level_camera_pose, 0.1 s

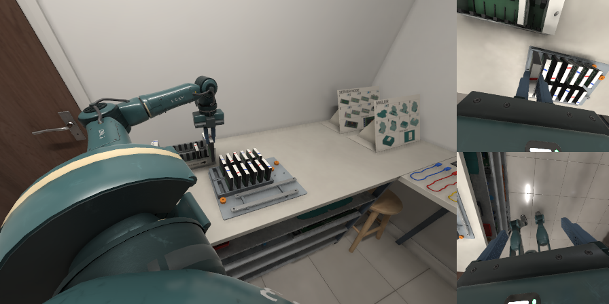R 370 225 29, 0 100 0, 59 0 -81, 110. L -75 331 540, 0 100 0, 95 0 31, 14. Base. Head 54 36. Camera 538, 0 59 81, 100 0 0
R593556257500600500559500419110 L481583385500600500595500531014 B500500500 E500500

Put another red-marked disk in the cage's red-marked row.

L473577391500600500595500532000 E499500
